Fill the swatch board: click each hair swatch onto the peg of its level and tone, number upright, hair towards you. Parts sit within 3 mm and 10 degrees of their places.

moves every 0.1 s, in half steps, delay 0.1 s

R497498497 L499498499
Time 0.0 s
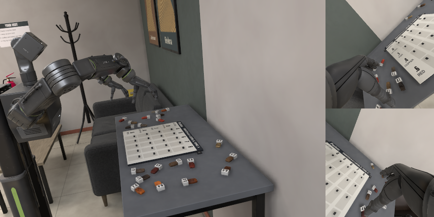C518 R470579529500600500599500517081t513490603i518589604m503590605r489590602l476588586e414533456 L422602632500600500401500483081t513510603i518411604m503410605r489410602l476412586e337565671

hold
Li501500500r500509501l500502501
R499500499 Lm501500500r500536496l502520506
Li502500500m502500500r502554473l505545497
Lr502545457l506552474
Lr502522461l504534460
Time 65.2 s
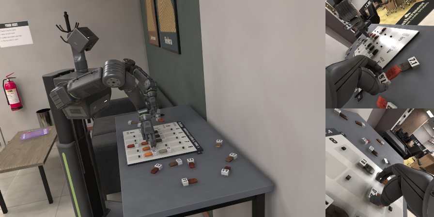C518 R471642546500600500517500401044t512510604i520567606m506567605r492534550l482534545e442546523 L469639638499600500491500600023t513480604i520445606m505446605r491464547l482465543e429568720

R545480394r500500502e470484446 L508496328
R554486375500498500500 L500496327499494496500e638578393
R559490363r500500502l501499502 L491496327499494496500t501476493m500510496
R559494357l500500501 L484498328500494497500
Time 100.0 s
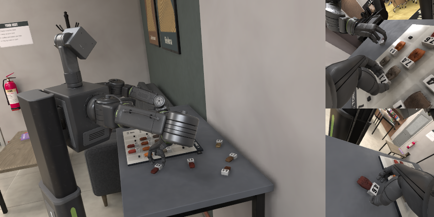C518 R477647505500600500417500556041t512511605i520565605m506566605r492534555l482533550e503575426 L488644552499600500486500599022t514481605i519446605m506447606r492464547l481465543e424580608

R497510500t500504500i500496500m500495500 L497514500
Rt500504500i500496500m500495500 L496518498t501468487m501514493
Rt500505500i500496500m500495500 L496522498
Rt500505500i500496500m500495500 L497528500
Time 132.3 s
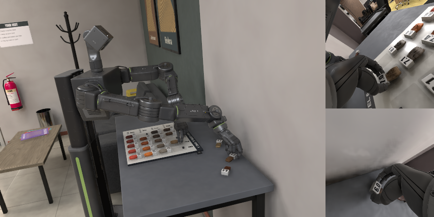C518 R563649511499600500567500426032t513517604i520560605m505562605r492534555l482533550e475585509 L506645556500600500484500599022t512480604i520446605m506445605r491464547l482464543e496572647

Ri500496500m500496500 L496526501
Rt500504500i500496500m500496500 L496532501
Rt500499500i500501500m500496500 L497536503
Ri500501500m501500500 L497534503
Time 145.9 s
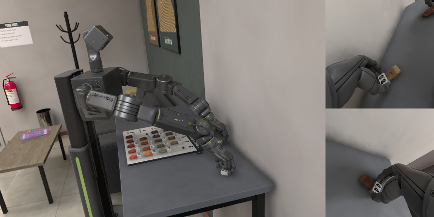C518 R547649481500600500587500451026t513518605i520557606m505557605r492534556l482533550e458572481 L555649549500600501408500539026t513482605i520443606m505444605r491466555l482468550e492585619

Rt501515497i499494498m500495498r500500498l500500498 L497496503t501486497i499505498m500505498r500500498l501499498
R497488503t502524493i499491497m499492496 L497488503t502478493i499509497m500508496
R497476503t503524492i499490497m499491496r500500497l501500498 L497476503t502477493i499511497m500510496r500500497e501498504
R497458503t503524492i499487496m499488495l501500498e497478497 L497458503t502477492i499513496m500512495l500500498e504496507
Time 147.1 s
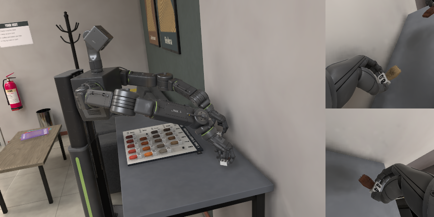C518 R547638481500600500587500451022t513520605i521555605m505555605r492534550l482534544e456566479 L555638549500600501408500539023t513480604i520445605m505445605r492466549l482466544e493582622

hold
R494498503500496500500 L493498501499502499500
R488498505500486500500 L484498501499506499500
R478498509500474500500 L473498497500514500500r500499499
R468498513500462500500 L462498497500522500500
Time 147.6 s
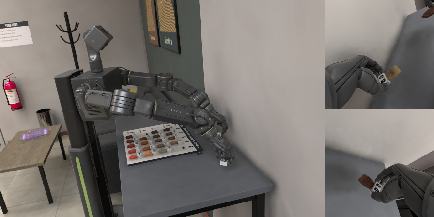C518 R546638481500600500589500454022t513520605i521555605m505555605r492534548l482535544e455566478 L555638549500600500409500540023t513480604i520445605m505445605r492465548l482465543e494582623

R457498518500448500500t503524492m500489496r500501499l500501499 L451498493499530501500
R448498520500436500500 L438498491499536501500
R441498524500426500500e449500465 L430498491499542501500
R438498524501422499500 L425498489500544500500
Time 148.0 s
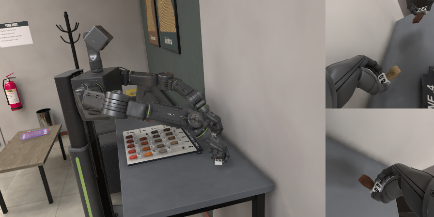C518 R540638483500600500598500479022t513520605i521555605m505555605r492535547l482535543e448566473 L548638547500600500416500554023t513480604i520445605m505445605r492464547l482465543e495582628

R437496525501420499500 L424498488500544500500
R438496524501420499500 L424500488500544500500e502500523
R438496527501418499500 L424500488500546503500e502496517
R438498527500418500500 L425500489500546503500
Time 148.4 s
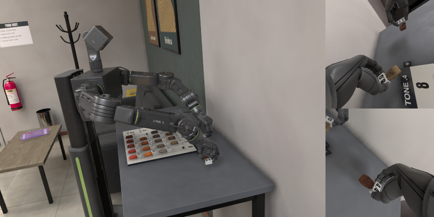C518 R530638487500600500597500524022t513520605i521555605m505556605r492535547l482536543e439567467 L535638545501600500432500573023t513480604i520445605m505445605r492464547l482465542e495582633

R438498527501418501500 L424500491500546503500
R438498527501418501500 L425500489500546500500
R439496526503420500500 L427502491500544500500t504477492
R441498524503424500500 L431506490500542500500
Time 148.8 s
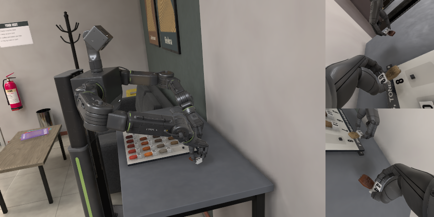C518 R520638491500600499576501565022t513520605i521555605m505556605r492535547l482536543e434572465 L523638543500600500454500589023t513480604i520445605m505445605r492464547l482465542e495582636

R447498522503434500500 L438512491499536501500
R455498519501444501500 L447516492499530501500
R465498515501456501500e508500503 L461518495499522501500
R475498512501470501500 L470516497500516500500
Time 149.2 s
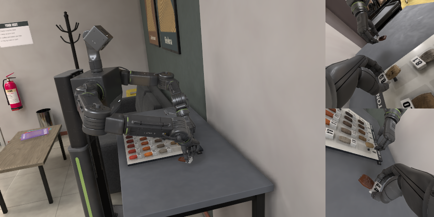C518 R511638494501600500545500590022t513520605i521555605m505556605r492535547l482536543e432574464 L513640541500600500475500597023t515480604i520445605m505445605r492464547l482465542e495584637

R485498508500482500500 L482512501500510500500t501477493
L490506501
hold
hold
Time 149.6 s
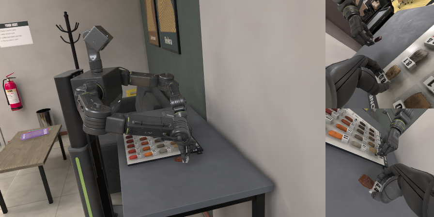C518 R508638495501600500532499595022t513520605i521555605m505556605r492535547l482536543e433574464 L509643541500600500482500598023t514480604i520445605m505445605r492464547l482465542e495586637

hold
L499500501500504500500t502471489i498515495m499514494
L499502501500508500500t502469488i498516494
L499504501500508500500
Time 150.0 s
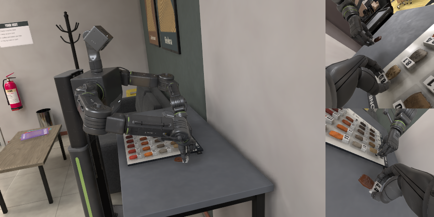C518 R508638495501600500531500595022t513520605i521555605m505556605r492535547l482536543e433574464 L509643540500600500483500599022t514480604i520445605m505446605r492464547l482465542e495586636

L499506501500506500500
Rt504524492i497486495r499501500 L497508503500504500500e499502496
L497512503e499502496
L497514503
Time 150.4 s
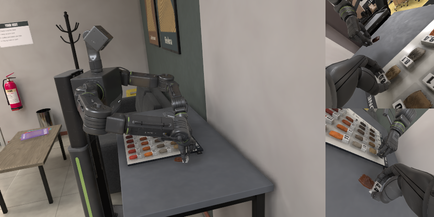C518 R508638495500600500531500595022t513520605i520555605m505555605r491536547l482536543e433574464 L509644540500600500487500599022t513480604i520445605m504446605r492464547l482465542e495587636

L499518501
L499522501
L498526504
L498530504
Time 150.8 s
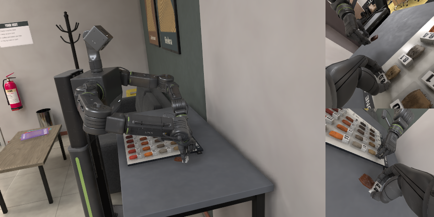C518 R508638495501600500531500595022t514520605i519555605m505555605r491536547l482536543e433573464 L509647540500600500487500599022t513480604i520446605m504446605r492464547l482465542e494587635

Rt501524492i499487496 L498536504
hold
L498532504
L498524504
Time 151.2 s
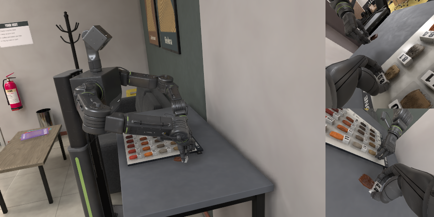C518 R508638496501600500531500595022t514520605i520555605m505555605r491536547l482536543e433573465 L509648540501600499487501599022t513481604i520446604m504447604r492464547l482465542e494589635

L498514504
L498504504
L498496504
L498494504
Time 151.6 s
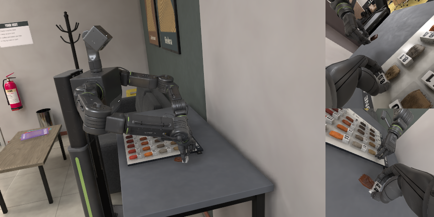C518 R508638495500600500531500595022t513520605i520555605m505555605r491536547l482536543e433574465 L509647540500600500487500599022t513481604i520446604m504447604r492464547l482465542e494588635

L498492504
hold
hold
hold
Lt501483496i499508498m500507497
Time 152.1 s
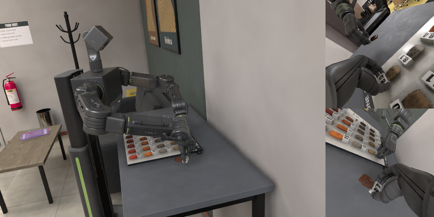C518 R508638495500600500531500595022t513520605i520555605m505555605r491536547l482536543e433574464 L509647540500600500487500599023t513481605i520446605m504446605r492464547l482465542e494588636

L497498503t500501500i500501500m500501500
Li500499500m500499500
L498496504t500501500i500499500m500499500
L498488504t500501500i500498500m500498500
L500476506t500502500i500498500m500498500
L501466518t500506500i500491500m500490500r500500502l500501503
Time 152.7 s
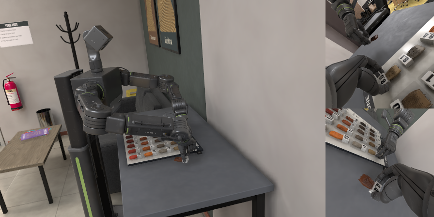C518 R508638495500600500531500595022t513520605i520555605m505555605r491536547l482536543e433573464 L509646540500600500487500599027t513483605i520443605m504444605r492464547l482465542e494588636

R496498504 L505462536500502500500t500510500i500486500m501486500r500501503e506476533
R489498518499498501500 L511466563m501487500r500502506l500502505e505476555
R483498535499496501500 L516472586500504500500t499505500l500501502e501480575
R470498560500492500500 L523478612500504500500r500500503e493486599
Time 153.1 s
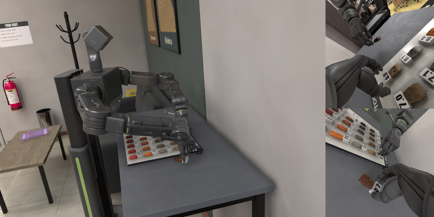C518 R508638496500600500531500595022t513520605i520555605m505555605r491536547l482536543e433573464 L510641545500600500487500599048t513491605i520431605m505431605r492465550l482466546e495584641

R459498580500488500500 L528484632500506500500r500500503l501500501e483492612
R448496607500484500500 L530492646500506500500r500500502e475496618
R440496625500480500500 L530496651501506501500e466498617
R434498636500478500500 L531498653501506501500r500500501l500500501e458500614
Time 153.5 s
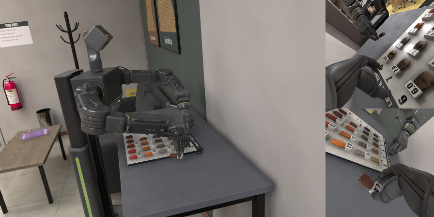C518 R502638508500600500525500597022t513520605i520555605m505555605r491536547l482536543e431573464 L515638565501600500490500600052t512493605i520429605m505428605r492466554l482467548e493582659

R430498640501478501500 L531500650501506501500l500500501e453502605
R428498641501478501500 L530500643500506500500l500500502e452502593
R428498644501478501500 L526500633500506500500e455502576
R428498644503478500500 L523500614500506500500e460500560
